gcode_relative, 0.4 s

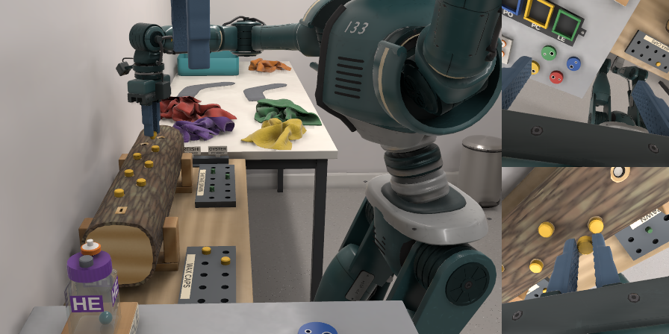R 456 -330 203, 1 1 -100, -54 -84 -1, 17. L 416 347 482, 0 0 -100, 6 -100 0, 110. Base. Camera 465 975 571, -17 -93 -34, -98 18 0

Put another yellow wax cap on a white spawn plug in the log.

T1 G91 G1 X17.0 Y-62.9 Z-11.6 A0.0 B0.0 C0.0 S8.7
